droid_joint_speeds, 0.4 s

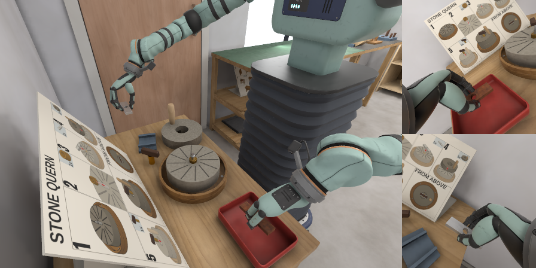R joints 40 47 -46 77 63 -43 51, 582 -247 925, 6 31 -95, 100 -1 6, 17, tips 14 22 104, 19 52 106, 4 51 105. L joints 7 42 -24 99 46 -51 47, 445 267 861, 6 -26 -96, -100 0 -6, 17, tips 13 -22 104, 18 -52 106, 3 -52 105. Torso joints 371. Base. Camera 681 425 1262, -42 -70 -58, -86 51 1

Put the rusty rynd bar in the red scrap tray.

[-0.10, -0.30, 0.02, 0.45, -0.61, -0.51, 0.79, 0.97, 0.000, 0.000, 0.000, 0.000, 0.000, 0.000, 0.000, 0.000, 0.000, 0.01, -0.13, -0.08, -0.24, -0.24, 0.16, -0.12, 0.97, 0.000, 0.000, 0.000, 0.000, 0.000, 0.000, 0.000, 0.000, 0.000, 0.000, 0.000, 0.000, 0.000]
